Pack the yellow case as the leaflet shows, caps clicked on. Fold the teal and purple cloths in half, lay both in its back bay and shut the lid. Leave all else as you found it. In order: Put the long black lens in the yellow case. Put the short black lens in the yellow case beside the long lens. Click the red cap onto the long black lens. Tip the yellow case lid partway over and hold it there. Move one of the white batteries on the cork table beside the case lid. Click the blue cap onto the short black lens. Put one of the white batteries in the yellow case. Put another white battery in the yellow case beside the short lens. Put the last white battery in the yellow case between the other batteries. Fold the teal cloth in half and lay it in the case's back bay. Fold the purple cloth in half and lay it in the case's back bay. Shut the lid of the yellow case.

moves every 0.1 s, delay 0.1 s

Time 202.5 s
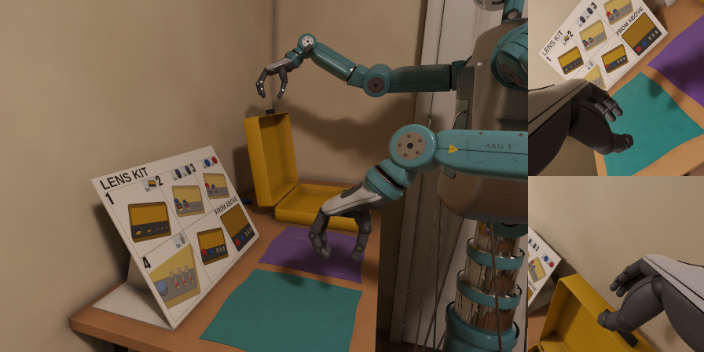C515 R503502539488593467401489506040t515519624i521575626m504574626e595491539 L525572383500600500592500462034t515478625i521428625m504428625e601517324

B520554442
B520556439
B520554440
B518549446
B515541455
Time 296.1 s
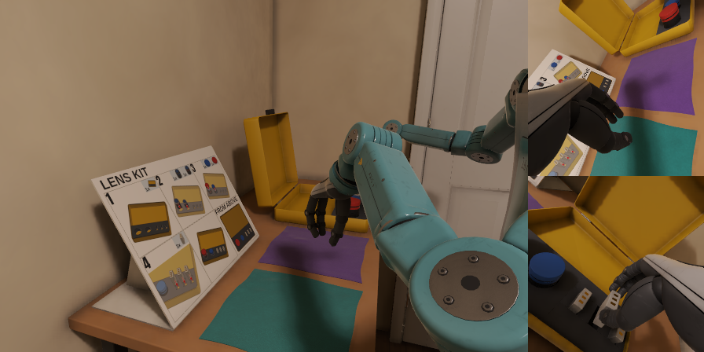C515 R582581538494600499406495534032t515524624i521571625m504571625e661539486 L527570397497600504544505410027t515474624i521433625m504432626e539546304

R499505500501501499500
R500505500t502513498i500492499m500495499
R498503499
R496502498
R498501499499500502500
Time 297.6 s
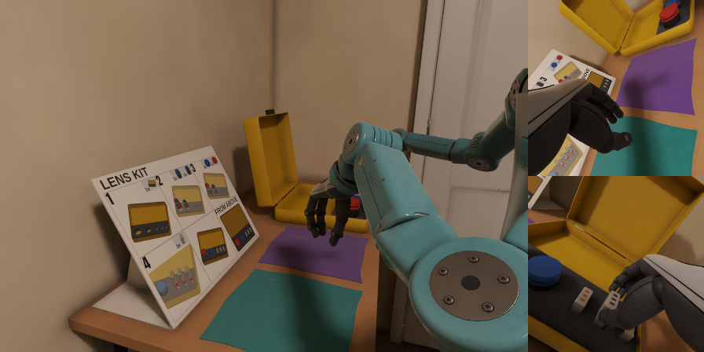C515 R583585540475596484409482536032t516524625i522571625m504570625e659544483 L527570397497600504544505410027t515474624i521433625m504432626e539546304

R502513501
R501515500
R500514500
R500508500
hold
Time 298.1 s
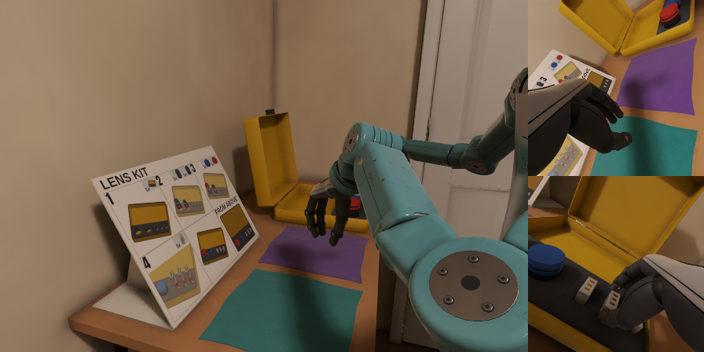C515 R584591540475595484409482536032t516524625i522571625m504570625e657546482 L527570397497600504544505410027t515474624i521433625m504432626e539546304

R501501500
hold
Rt500513497m500496498
R500501500
hold
hold
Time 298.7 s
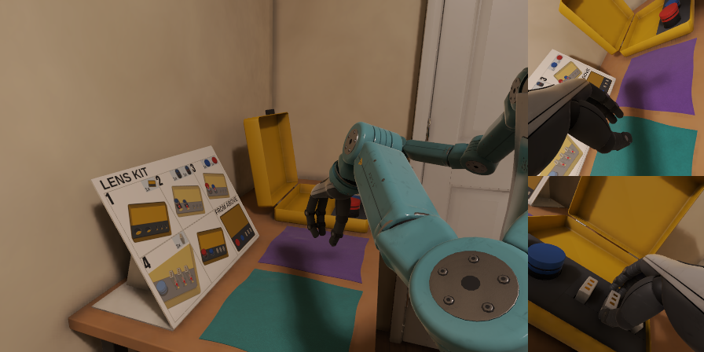C515 R584591540475595484409482536032t516524625i522571625m504571625e657546482 L527570397497600504544505410027t515474624i521433625m504432626e539546304

Rt500507498i500495499m500497499
Rt500501500i500499500m500499500
Rt500499500i500501500m500501500
Rt500498500i500501500m500502500
Rt500498500i500502500m500502500
Rt500497500i500502500m500502500
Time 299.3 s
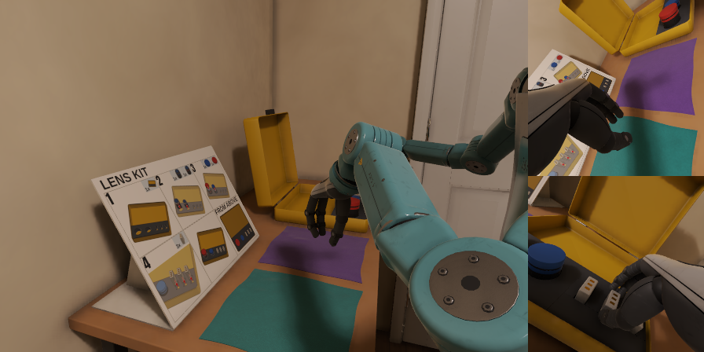C515 R584591540475595484409482536035t516523624i522573626m504573625e657546482 L527570397497600504544505410027t515474624i521433625m504432626e539546304

Rt499492500i500505500m500505500
Rt499491500i500503500
Rt499491500m500502500
Rt499493500
R500497500t498494500 L498502497500499500500t500505500i500495500m500495500
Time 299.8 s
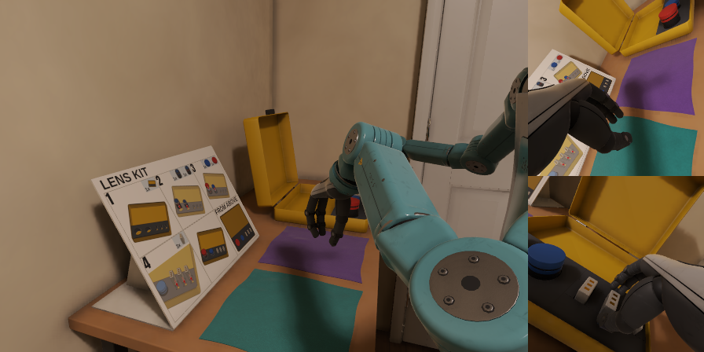C515 R584591540475595484409482536045t516517624i522577626m504577625e657546482 L527570397497600504544505410027t515474624i521433625m504432626e539545304

R500486500i499500500 L492507491499496500500t500511500i500489500m500490500
R497475495t499493500i499505499m500505500 L485512482499492500500t500515500i500485500m500485500
R492470483501500499500t500492500i500510499m500511500 L479518473499488500500t500517500i500483500m500483500
R486474470501499498500t501492500i500512500m500512500 L475522468499486500500t500513500i500488500
R480482460502499498500 L473523467498485500500i500493500
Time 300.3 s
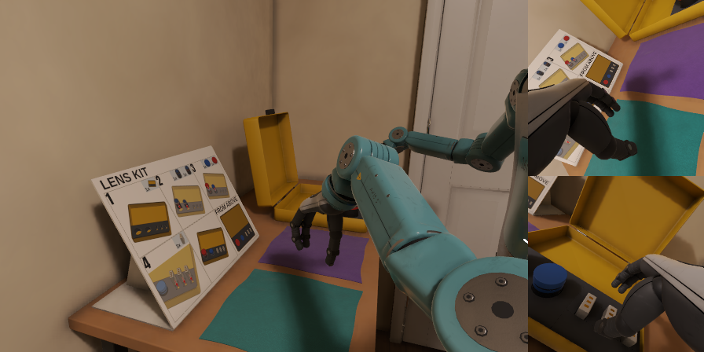C515 R581580534477596485408483536066t515506624i521587625m504587625e663544482 L518578386497600501558503419066t515494624i521412626m504412626e542547295

R476489454502499498500 L472523467498485500500
R475491451502498498500 L472523466498485501500
R476491451502498498500 L473523466498485501500
R476491451501498497500 L474523467499485501500
R476492452501499497500 L477520471499487500500
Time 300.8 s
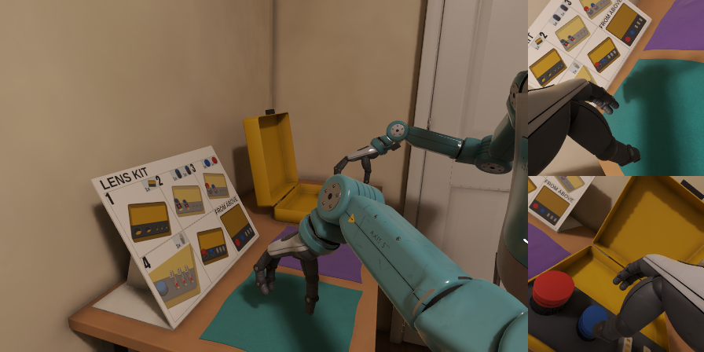C515 R568574508482598489407486533072t515504624i521590625m504590625e665545480 L503590368496600497578501438072t515497624i521410626m504410626e547549285

R476492452502499498500 L481515478499490500500
R476495451502498498500 L488510486499494500500
R475497451502498498500 L495504494499497501500
R475499451502499498500
R476501452502499497500 L501500501500500500500
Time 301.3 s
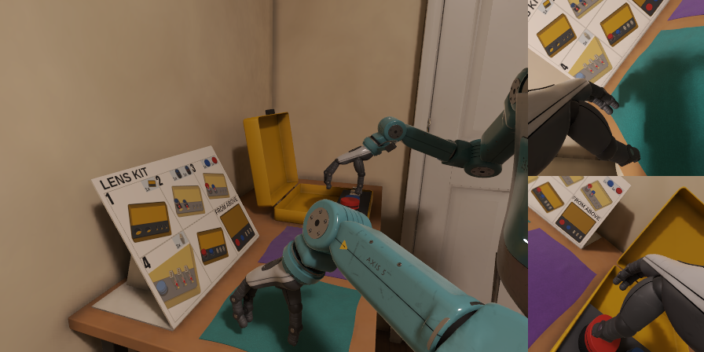C515 R555572482486599493405489530072t515504624i521590625m504590625e653549480 L498595362496600496585501447072t515497624i521410626m504410626e549549283

R476504452502498497500
R475507452502498498500 L500500500
R476509451502498498500
R476510452502498497500
R476513453502498497500
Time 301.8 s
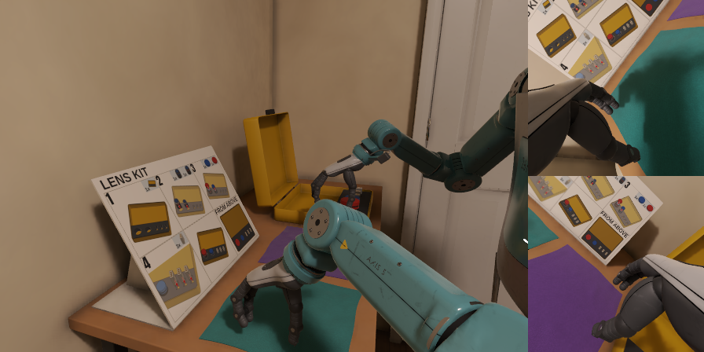C515 R543575459491600496404492527072t515504624i521590625m504590625e637557474 L498595362496600496585501447072t515497624i521410626m504410626e549549283

R477515453502499498500
R478517453503499498500
R477518454503498498500
R477519454502498498500
R477519454502499498500
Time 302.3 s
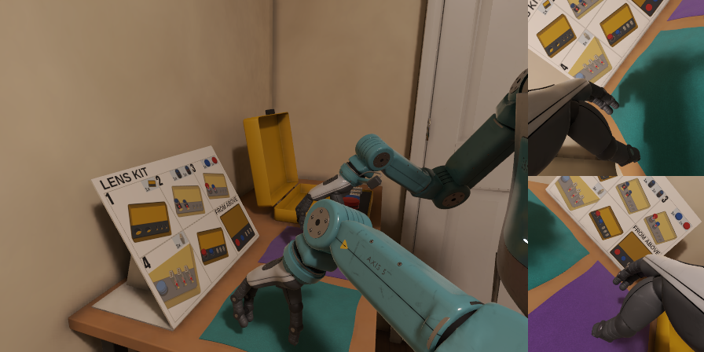C515 R530584434496600501403496524072t515504624i521590625m504590625e619564458 L498595362496600496584501447072t515497624i521410626m504410626e549549283

R477518454502498498500e472499471
R477518454502498498500e471494477
R480516460502499498500e475494477
R485513469502499499500e482496478
R491508480
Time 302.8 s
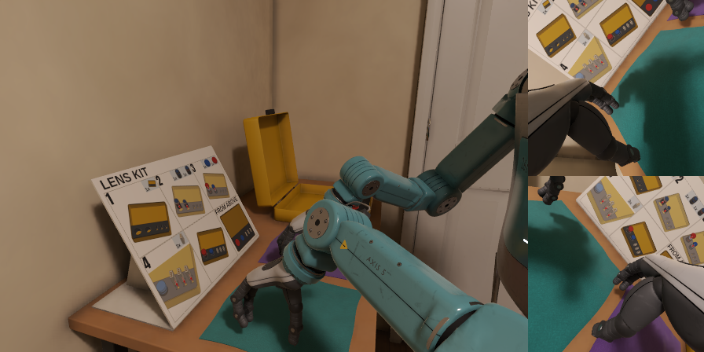C515 R518594410500600506402499522072t515504624i521590625m504590625e602562441 L498595362496600496584501446072t515497624i521410626m504410626e549549283

R496503491
hold
hold
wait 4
R500500500500500499500 L500500501
hold
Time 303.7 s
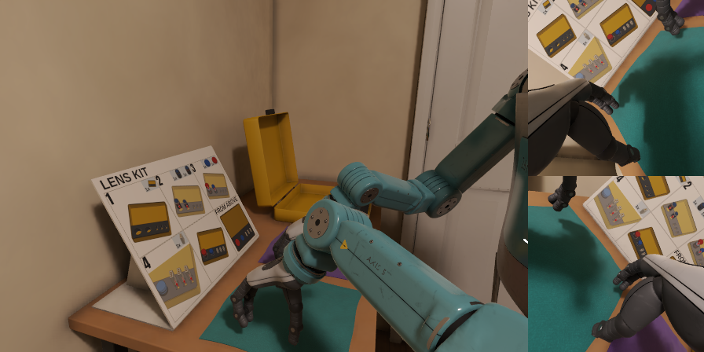C515 R517594407500600506402499522072t515504624i521590625m504590625e601562439 L498595362496600496584501446072t515497624i521410626m504410626e549549283

R500500500
hold
R500501500 L500501500
R500506500 L500506500e499499499
R500512500 L501512499
R500513500 L500513499
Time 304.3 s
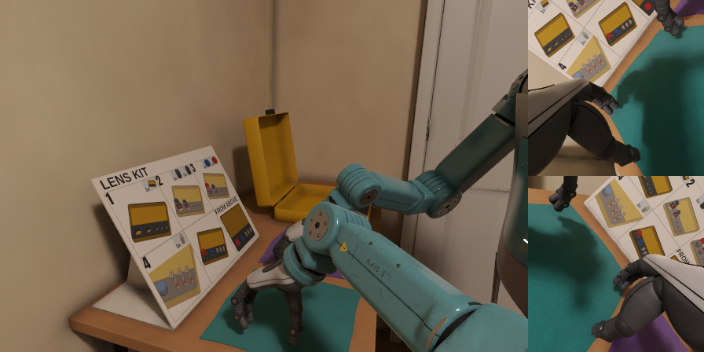C515 R517596407501600506402500522072t515504624i521590625m504590625e601562439 L498596362496600496584501446072t515497624i521410626m504410626e549549283

R500512500 L500512500
R500510500 L501510500
R500508500 L501508500
L500505500
R500501500
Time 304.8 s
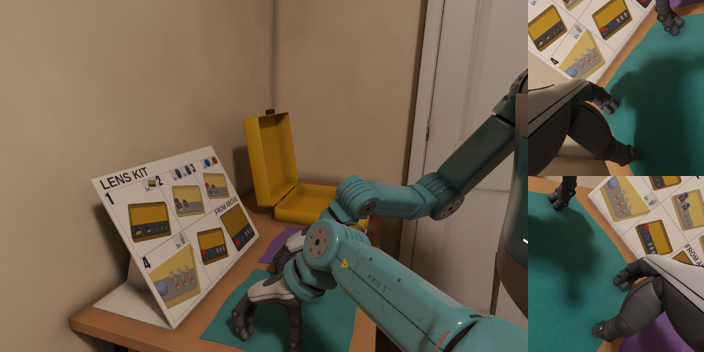C515 R517601407501600506402499522072t515504624i521590625m504590625e602563438 L498601362496600496584501446072t515497624i521410626m504411626e550551284

Lm500499500
R500501500
Lm500498500
R500502500t500499501 Lt501499500
Rt500504501i500498500m500498501 L500503500t501497500i500501500m500502500
R500503500500500500500t500506500i500495500m500495500 Lt500495500i500504500m500505500
R500503500t500504500 L500503500500500500500t500494500
Ri500495500m500495500 Li500505500m500505500
Rt500505500i500495500m500495500 Lt501498500i500505500m500505500
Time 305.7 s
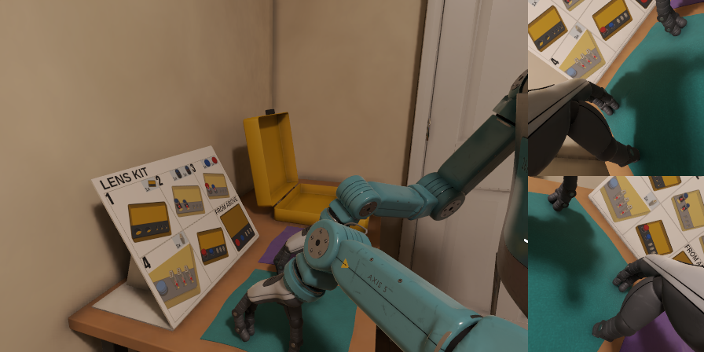C515 R517601407501600506402499522067t515504624i521588625m504585625e602564438 L498601362496600496584501446069t514496624i521413625m504413625e550551284

Ri500495500m500495500 Li500505500m500505500
Ri500495500m500495500 Li500505500m500505500
Rt501506500i500495500m500495500 Li500505500m500505500
Ri500495500m500495500 Li500505500m500505500
Ri500495500m500495500 Li500505500m500505500
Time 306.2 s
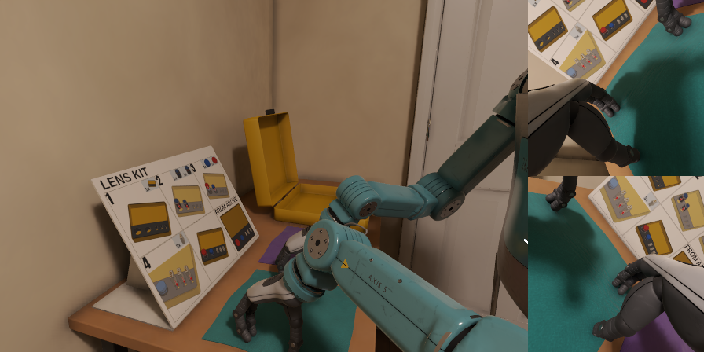C515 R517601407500600506402499521061t514505624i521585625m504577625e602564438 L498601362496600496584502446065t514497624i521417625m504418626e550551284

Rt501506500i500495500m500495500 Lm500505500
Ri500495500m500495500 Li500505500m500506500
Rt501506500i500495500m500495500 Lm500506500
Rt501506500i500495500m500495500 Li500505500m500506500
Rt500507500i500495500m500495500 Li500505500m500506500
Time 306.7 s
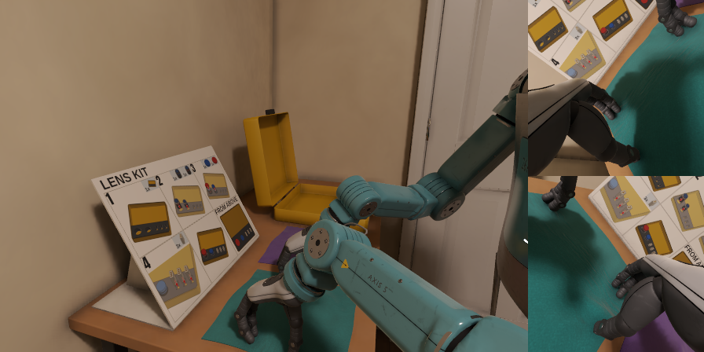C515 R517601407500600506402499521055t515507624i521583625m504571625e602564438 L498601362496600496584502446060t515497624i521420626m504424626e550551284

Ri500499500m500495500 Li500505500m500506500
Rt500507500m500495500 Li500506499m500507499
Rm500495500 Li501506500m500502499
Rt501502500m500495500 Li501505500
Rm500495500 Li500504500
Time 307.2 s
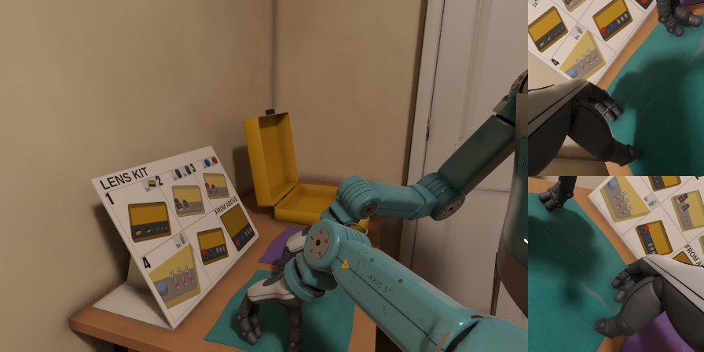C515 R517601407500600506402499521049t514510624i521583625m504563625e602564438 L498601362496600496584502446053t515496624i521427625m504429625e550551284

Rm500495500 Li500506500
Rm500495500
Rm500495500 Lt500494501i500503500m500501500
Rm500495500 Lt500487500i500507498m500503499
Rm500494500 Lt501482499i500511497m500506499
